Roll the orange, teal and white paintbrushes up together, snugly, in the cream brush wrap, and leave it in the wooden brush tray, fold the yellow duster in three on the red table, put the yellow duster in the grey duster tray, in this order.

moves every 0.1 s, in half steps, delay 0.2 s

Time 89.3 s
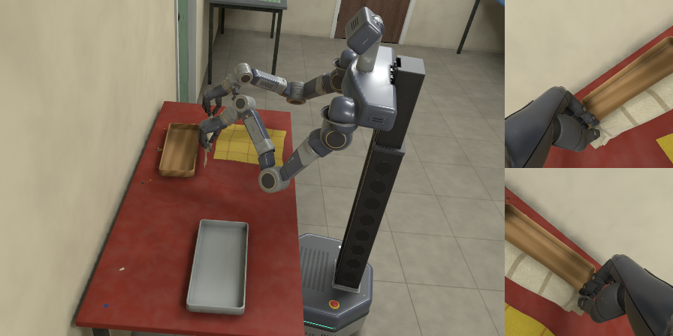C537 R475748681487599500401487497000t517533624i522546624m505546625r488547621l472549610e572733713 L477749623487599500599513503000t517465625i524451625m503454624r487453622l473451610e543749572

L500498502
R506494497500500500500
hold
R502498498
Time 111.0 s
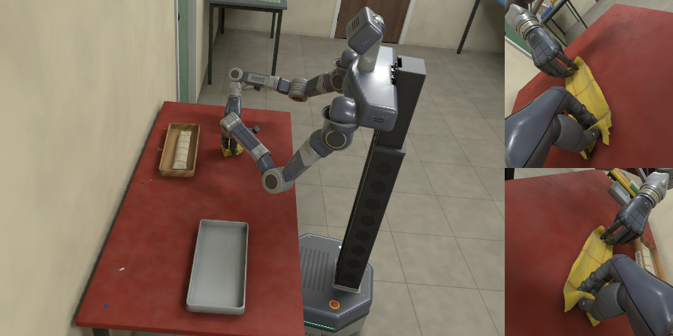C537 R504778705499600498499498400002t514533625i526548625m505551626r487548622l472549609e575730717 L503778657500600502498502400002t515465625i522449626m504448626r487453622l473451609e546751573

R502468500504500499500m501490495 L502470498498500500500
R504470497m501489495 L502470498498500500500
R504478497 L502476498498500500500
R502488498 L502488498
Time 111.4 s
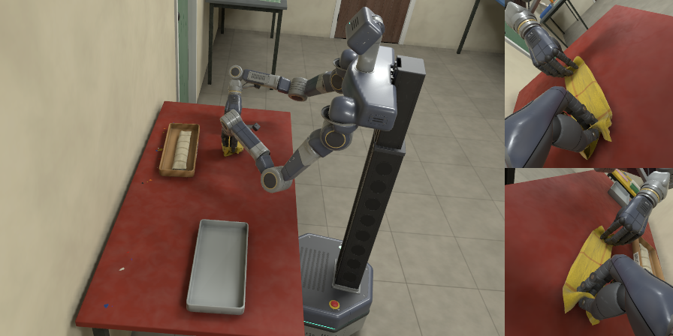C537 R504774705500600499499499400002t514534625i527548625m504552627r487548622l472549609e575730718 L503775657500600501498501400002t515465625i522449626m504448626r487453622l473451609e545750574

hold
R502498498502500500500t504531488
hold
Ri493487494
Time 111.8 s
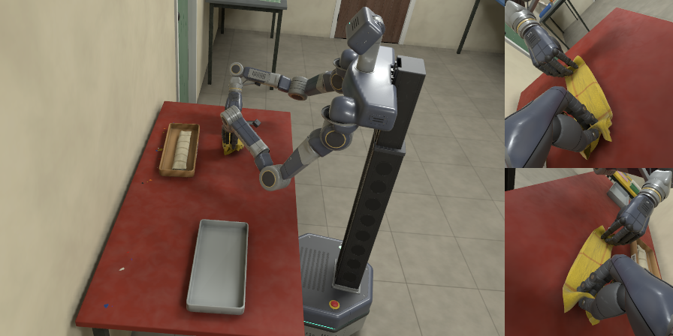C537 R504772705500600499499499400002t514534625i527548625m504552627r487548622l472549609e575729718 L503772657500600500498500400002t515465625i522449626m504448626r487453622l473451609e543749575

R502496498t504531487 L502496498
R502486498i494485493 L502486498
R502472498i499483492 L501472496
R501452494500502500500 L499452492t504471488
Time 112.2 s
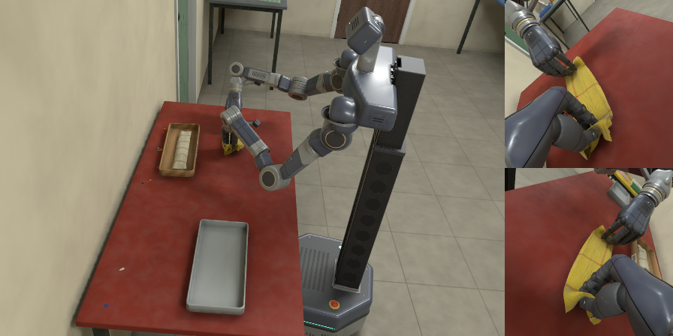C537 R505771705500600500499500400002t512535625i520550626m504552627r487548622l472549609e575729718 L503771657500600500498500400002t515465625i522449626m504448626r487453622l473451609e543749575

R500436486e493480511 L496438484500502500500e469478498
R499438464500506500500e495486507 L489438465500506500500
R496448442500510500500 L480448444500510500500m501509496
R496464422500514500500 L471464423500514498500
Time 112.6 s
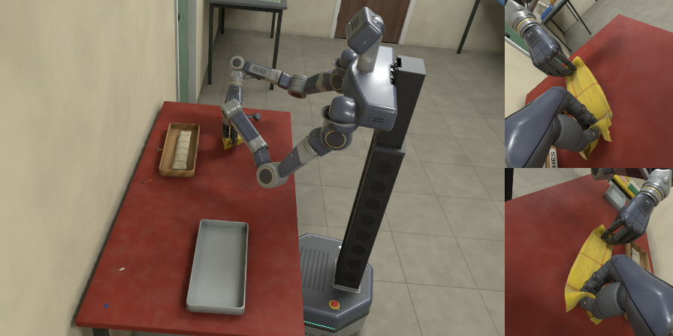C537 R504762704500600500498500400002t512535625i520550626m504552627r487548622l472549609e574726720 L503762656500600500498500400002t515465625i522449626m504448626r487453622l473451609e540746575

R494482408500516500500 L468480411500516498500m500509496
R493492402500518500500 L465492406500518500500
R495496400500518500500e491520477 L463498406500518500500t503470488
R495498400498518500500e489516477 L465500406500518500500
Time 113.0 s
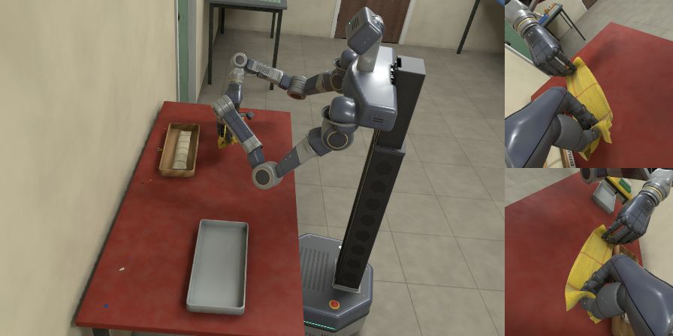C537 R503754688500600500488500401002t512535625i520550626m504552627r487548622l472549609e573729718 L497754640500600500488500401002t515465625i522449626m505448626r487453622l473451609e536743569

R493500400498518500500 L465500406498518500500i497517493
R493500400500518500500 L465500408498518500500
R493500400500516500500 L466498410500518500500e482472456
R493500404500516500500 L466498414500516500500e478462440
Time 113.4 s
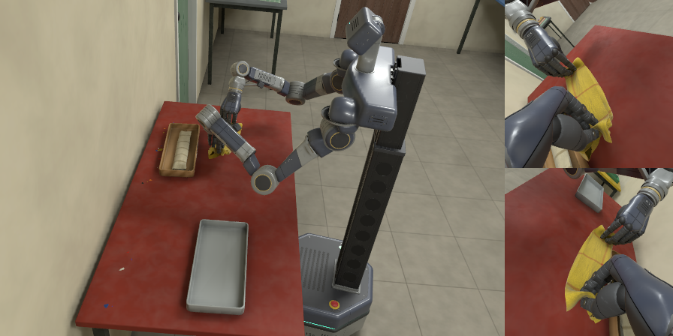C537 R501753666500600500474500403002t511535625i520550625m504552627r487548622l472549609e571733712 L489754619500600500474500403001t515465625i522449626m503448626r487453622l473451609e534741560

R496500412500516502500 L469498419498514500500e477454434
R497498434500512502500 L478500438498512500500e483460450
R498498458498508500500 L487498461500508500500e491474475
R502498482 L496498484e495488493
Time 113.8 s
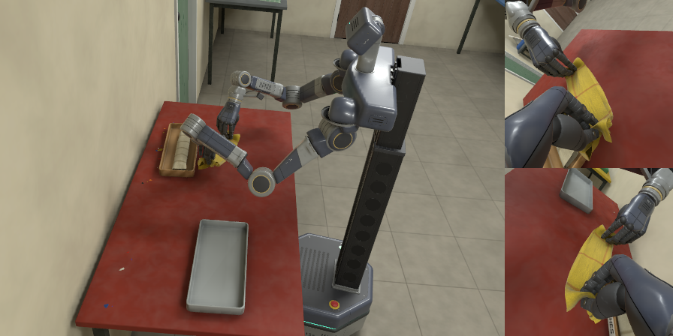C537 R499754644500600501462501407002t511535625i520550625m504552627r487548622l472549609e566735705 L481754600500600500462500407001t515465625i522449626m503448626r487453622l473451609e530734548

hold
L502500502
hold
hold
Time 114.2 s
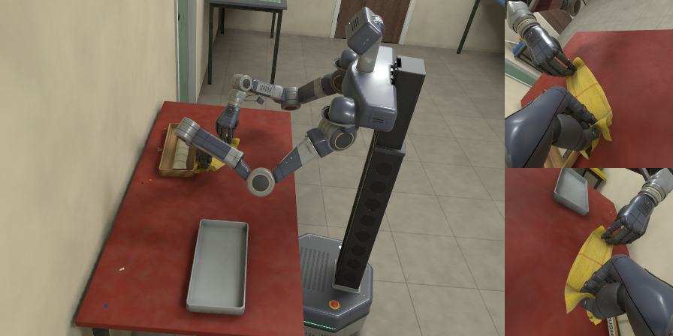C537 R499753638500600500459500409002t511535625i520550625m504552627r487548622l472549609e564735703 L479753595500600500459500409001t515465625i522449626m503448626r487453622l473451609e529731544

hold
R500498502 L504498501
R501498504 L504498503
hold
R502500502
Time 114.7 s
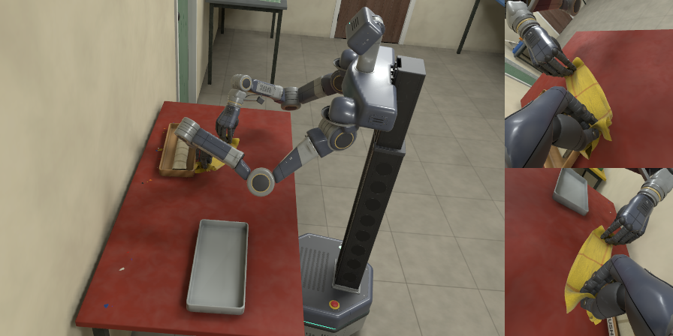C537 R498753639500600500459500409002t511535625i520550625m504552627r487548622l472549609e564735703 L479754595500600500459500409001t515465625i522449626m503448626r487453622l473451609e529731544

hold
L502498500
B500503502
B499511509
B498523519
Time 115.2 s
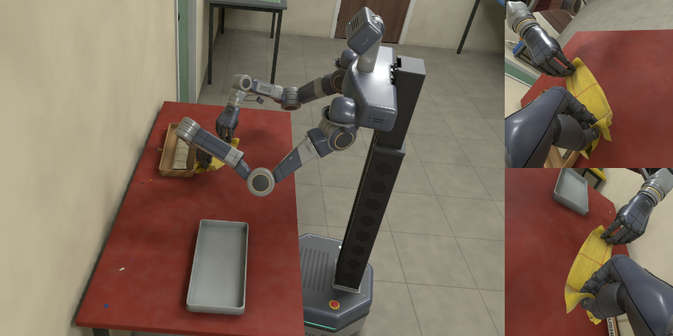C537 R498753639500600500459500409002t511535625i520550625m504552627r487548622l472549609e564735703 L479754595500600500459500409001t515465625i522449626m503448626r487453622l473451609e529731544

B496534530
B494544538
B493552544
B493558549
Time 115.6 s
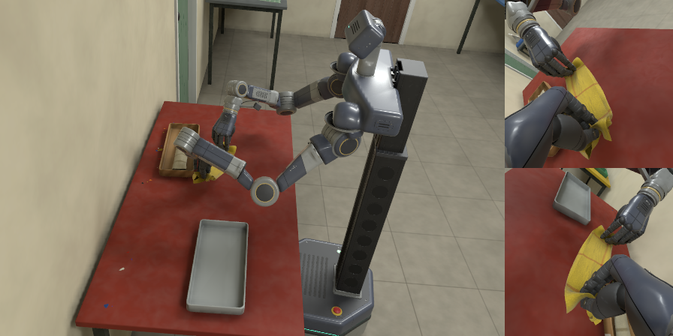C537 R495754620500600499465499406002t511535625i520550625m504552627r487548622l472549609e558735690 L479753574500600500465500406001t515465625i522449626m503448626r487453622l473451609e531731530

B492560552
B491561553
B491559551
B493556548
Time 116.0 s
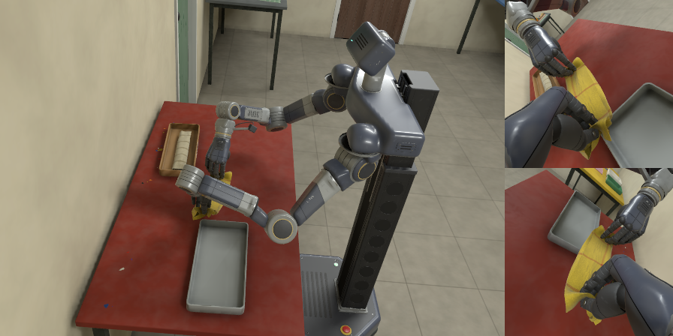C537 R494754574500600500480500402002t511535625i520550625m504552627r487548622l472549609e545735655 L484754526500600500480500402001t515465625i522449626m503448626r487453622l473451609e542731493

B494549542
B495541535
B496531527
B498520518
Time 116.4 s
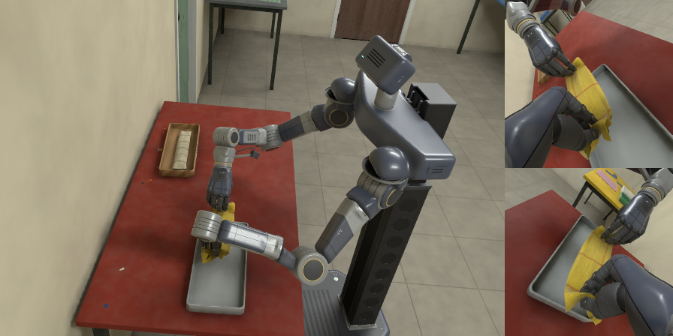C537 R498753535500600500493500400002t512535625i520550626m504552627r487548622l472549609e538735619 L495754488500600501493501400001t514465625i522449626m503448626r487453622l473451609e559731458

B499508508
hold
hold
hold
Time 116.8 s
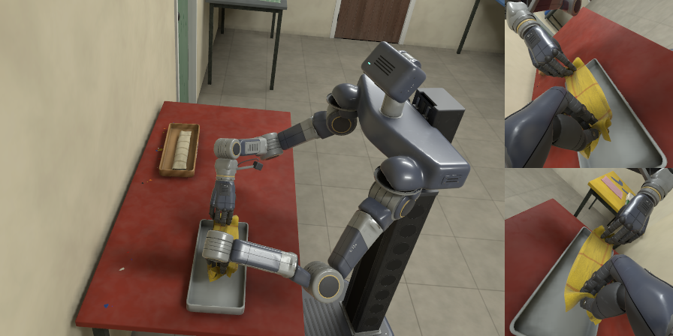C537 R502753519500600500499500400002t512535625i520550626m504552627r487548622l472549609e537735604 L501754471500600501499501400001t514465625i522449626m503448626r487453622l473451609e567731445

hold
hold
hold
hold
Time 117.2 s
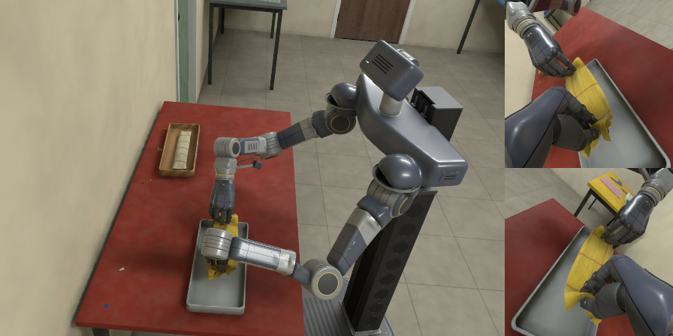C537 R501753520500600500499500400002t512535625i520550626m504552627r487548622l472549609e536735605 L501753472500600500499500400001t514465625i522449626m503448626r487453622l473451609e567731445

hold
R500510500 L500510500
R501524498 L498524499
R501542498 L496540499
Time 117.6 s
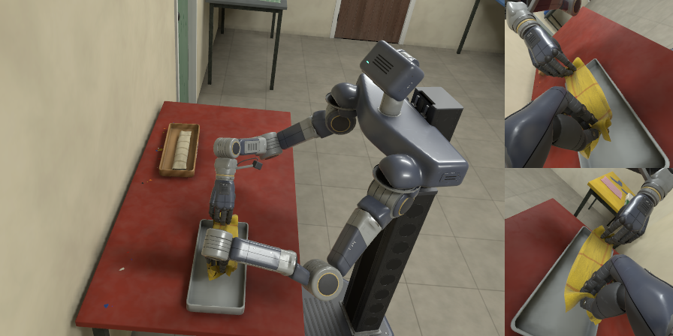C537 R501754520500600500499500400002t512535625i520550626m504552627r487548622l472549609e536735604 L501754472500600500499500400001t514465625i522449626m503448626r487453622l473451609e567731445

R498556499 L496554499
R498560499499502502500 L498560499498502499500
R500560500 L500558500
R502552501 L500550500499500502500
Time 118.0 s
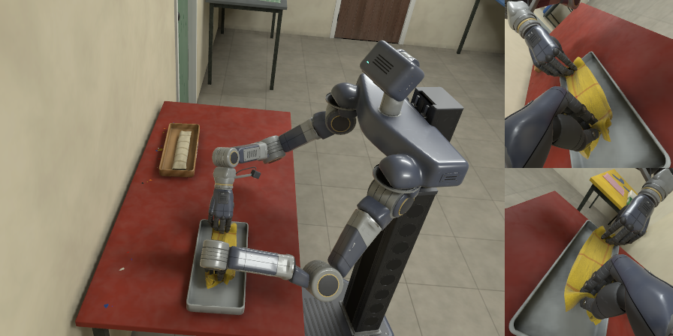C537 R501764519500600500499500400002t512535625i520550626m504552627r487548622l472549609e539738604 L500764471500600500499500400001t514465625i522449626m503448626r487453622l473451609e568733447

R502540501 L502540501
R502524501 L502524501
R502512501 L502514501
R501504502
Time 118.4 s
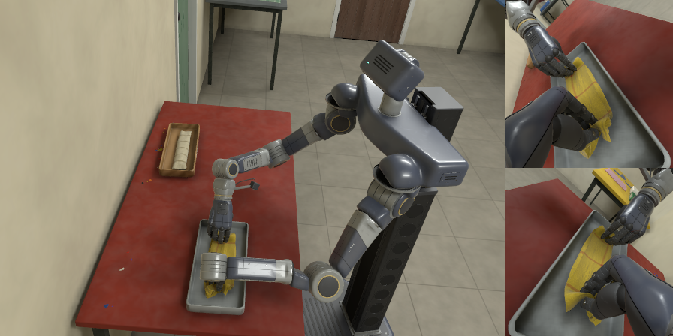C537 R501775519500600500498500400002t512535625i520550626m504552627r487548622l472549609e544743604 L500775471500600500498500400001t514465625i522449626m503448626r487453622l473451609e570736448

hold
R502500501
hold
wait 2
R501500504t506526490i499487495m501492496r500502501l500503501 L502500499t503474490i498513494m501506496r500497500l499497501
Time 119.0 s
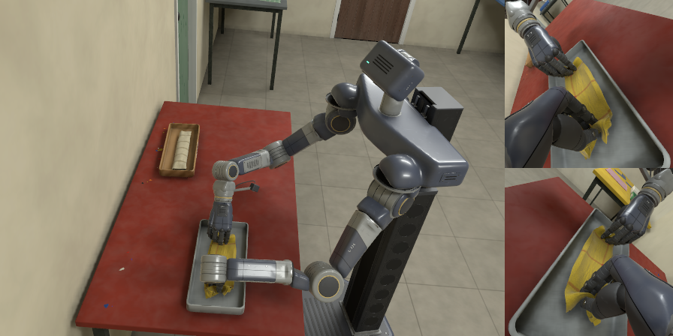C537 R501776519500600500498500400002t512535625i520550626m504552627r487548622l472549609e545744604 L500776471500600500498500400001t514465625i522449626m503448626r487453622l473451609e570737449

R502500507t504508497i501504500m500506499r499515502l497513502 L503500497t502493497i499497500m501492500r499489501l497488502
R502500509t503486499i501520501m500520499r499525502l498525501 L502500492t501514500i500480501m501479500r498470502l498476501
R501500511t503478500i501528500m500525500r500526500l500525500 L501500490t500523500i499474500m501476500r499471500l501470499
R503500511t502475500i500526498m500517499r501515499l502517499 L501500490t500525500i499476498m500482499r501480499
R502500513t500488500i500514498m500511499r501509498l501510499 L503500490t500513499i499487498m500490499r502492498l502490498
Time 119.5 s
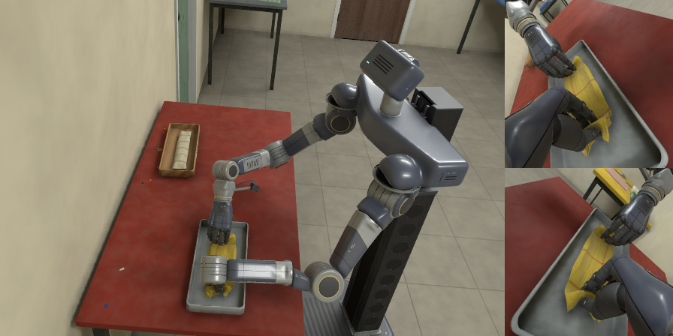C537 R501776520500600500498500400008t514535624i521556627m504560626r486562624l469562611e545744604 L500776470500600500498500400009t515465624i522442627m504439626r486440623l470439611e570737449

R502500513r501505499l502506499 L503500490t500504499i499496499l501497499
R502500515r500504499e499496510 L501500488
R502500515t500501500 L502500486t500500501l500499500
R500498515 L501498488
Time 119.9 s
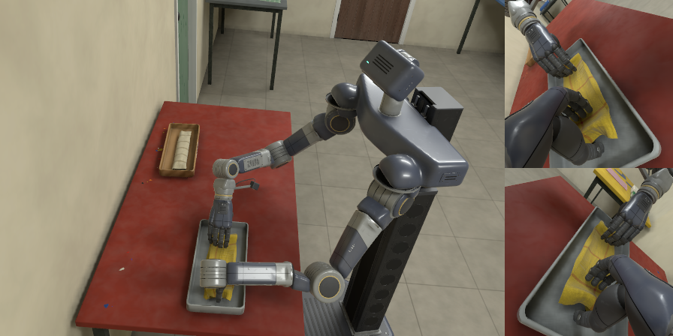C537 R501776523499600500498499400053t515513624i521580625m504580626r487579622l471581610e546745606 L500776468500600500498500400053t515487624i521419625m504420625r487419622l473418609e570736448

R502490513 L501488490
R503476511 L502474492t500499500
R505456505 L503456497
R508442502 L508442500
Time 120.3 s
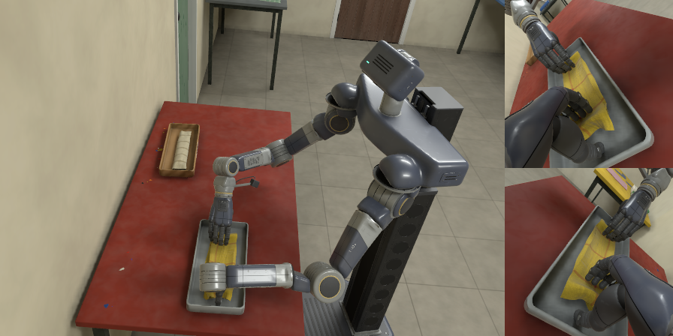C537 R501776526500600500498500400053t515513624i521580625m504581626r487581622l473583610e547745608 L500776465500600500498500400053t515487625i521420625m504420625r488419622l473417609e570735447

R524434509 L525434501e507490483
R541428518 L540428499e519490470
R552426523 L551426498e527482456
R554428524 L555428497e531472449
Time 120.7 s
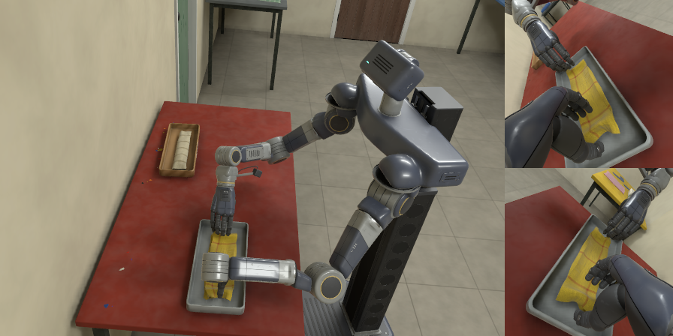C537 R503764527499600500498500400052t515513624i521580625m504581626r487581622l473583610e545742609 L502764464500600500498500400052t515486625i521420625m504420625r488419622l473417609e570733444

R544442521 L547442497e527470456
R533460516 L532458499e519474470
R517478507 L516478501e506484485
hold
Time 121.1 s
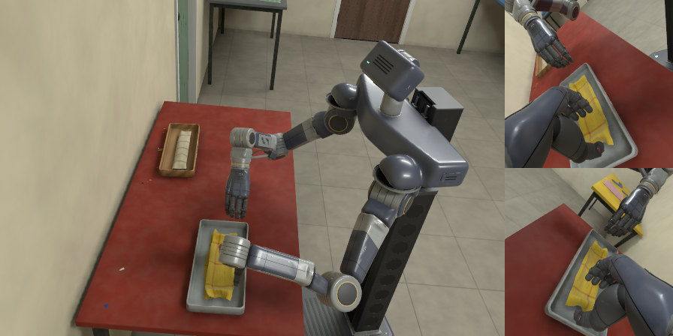C537 R514749532499600499498499400052t515513624i521580625m504581626r487581622l473583610e544740613 L512749463499600499498499400052t515486625i521420625m504420625r488419622l473417609e577728434

hold
R501500502
R502502501 L499500502
R492514491498500499500 L491514508504500501500e496496499
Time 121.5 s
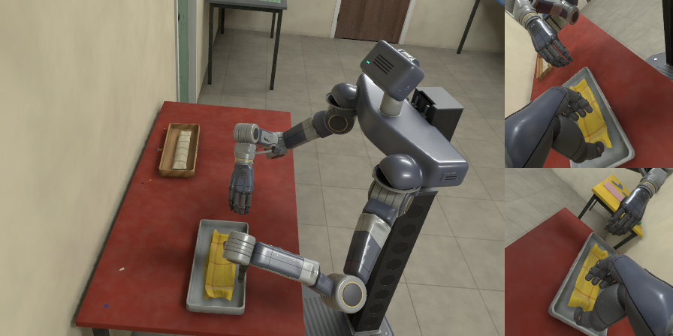C537 R515746532499600500498500400052t515513624i521580625m504581626r487581622l473583610e544740613 L514746463500600500498500400052t515486625i521420625m504420625r488419622l473417609e579727432

R479530479494500500500 L481530517506500500500e494494500
R466548467487500501500 L466548526511500499500e484502512
R456562458485500500500 L456562531515500500500
R452568457485500500500 L455568535515500500500
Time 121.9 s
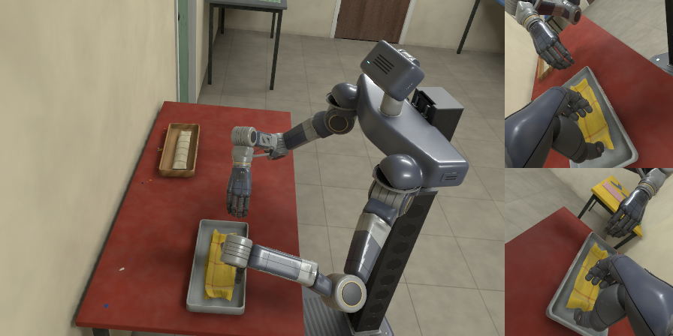C537 R513750530500600498498498400052t515513624i521580625m504581626r487581622l473583610e544741612 L512750465500600502498502400052t515486625i521420625m504420625r488419622l473417609e578726432

R456566458485500502500 L460566532514500502500
R469560470489500503500 L473558523510500501500
R484552483493500502500 L485550515
R495542495 L494542507501500502500
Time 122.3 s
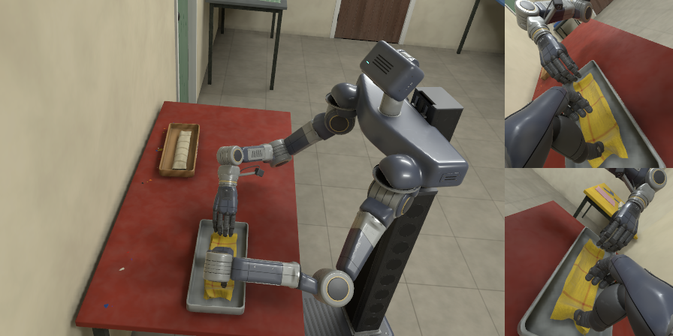C537 R503764520500599487498487401052t515513624i521580625m504581626r487581622l473583610e547745607 L502764472501599513498513401052t515486625i521420625m504420625r488419622l473417609e572729439

R499534502e508506502 L500534500
R502520509 L502520494
R501508517 L502510486
R503504526t500499500 L501502475t500501500
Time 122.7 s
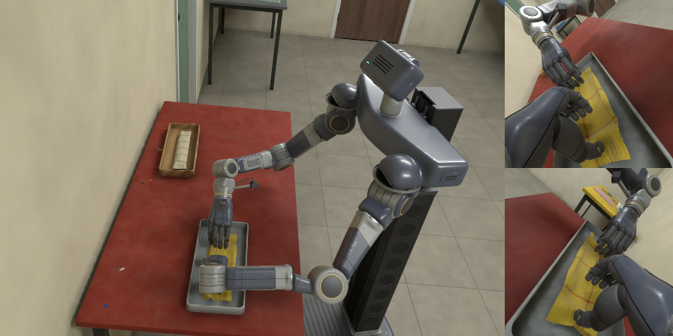C537 R500774518500599484498484401052t515513624i521580625m504581626r487581622l473583610e549747606 L500774474500599516498516401052t515486625i521420625m504420625r488419622l473417609e571732442

R504500530 L502498470
R503484526t500496500 L501482475t500504500
R501462517 L501462484e496478486
R502440509502500499500t500499500 L502440492498500499500e497474482
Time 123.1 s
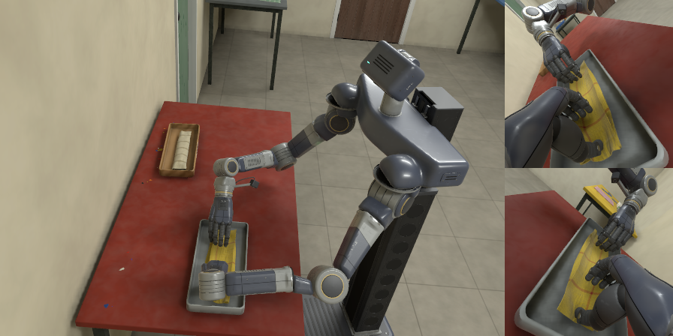C537 R501775522499599484498484401050t515516624i521580625m504581626r487581622l473583610e552749608 L500775469500599516498516401049t515484624i521420625m504420625r488419622l473417609e570731442

R502426507506500500500 L503426497492500500500t501500500e494472484
R504414509515500500500 L503414497485500500500t500499500e490464483
R503410511519500499500 L502408492481500501500
R502424509517500499500 L502424492484500499500
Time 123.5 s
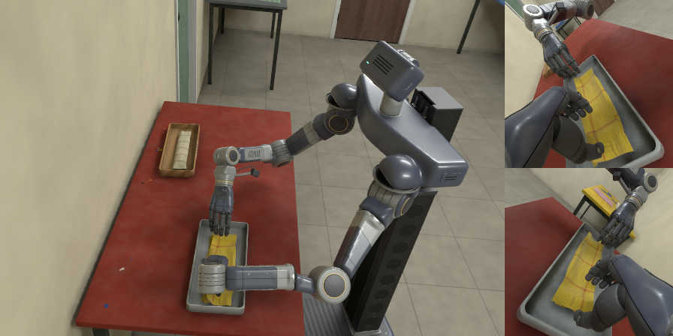C537 R501764525499599486498486401053t515513624i521580625m504581626r487581622l473583610e548745610 L499764466500599513498513401053t515488624i521420625m504420625r488419622l473417609e570726438

R502444507513500499500 L502446494488500499500
R501470504508500500500 L502470499494500500500
hold
hold
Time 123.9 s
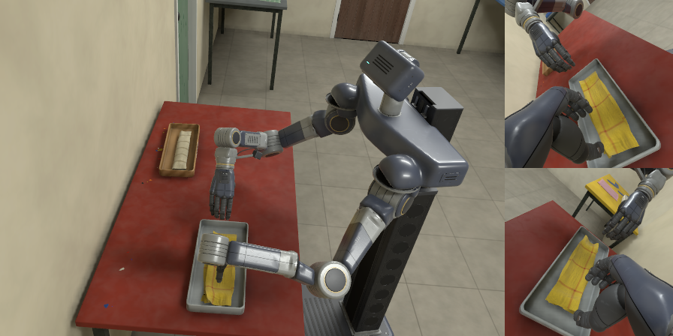C537 R501747527500600499498499400053t515513624i521580625m504581626r487581622l473583610e537734609 L499748464500600501498501400052t515487624i521420625m504420625r488419622l473417609e568718435

hold
hold
hold
hold
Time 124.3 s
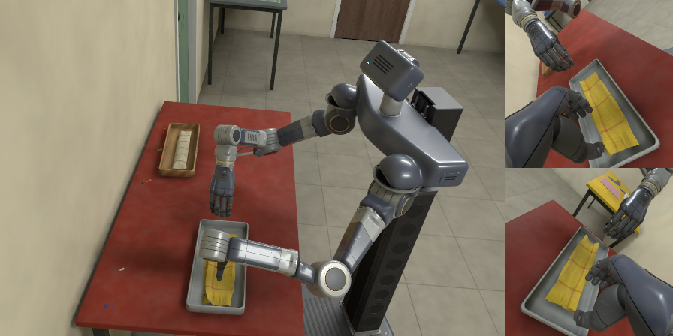C537 R501746528500600500498500400053t515513624i521580625m504581626r487581622l473583610e536733608 L500746464500600500498500400052t515487624i521420625m504420625r488419622l473417609e568717435

hold
hold
hold
hold
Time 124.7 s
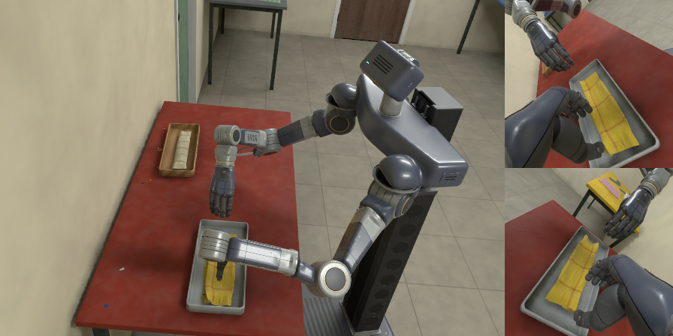C537 R501746528500600500498500400053t515513624i521580625m504581626r487581622l473583610e536733608 L500746464500600500498500400052t515487624i521420625m504420625r488419622l473417609e568717435

done
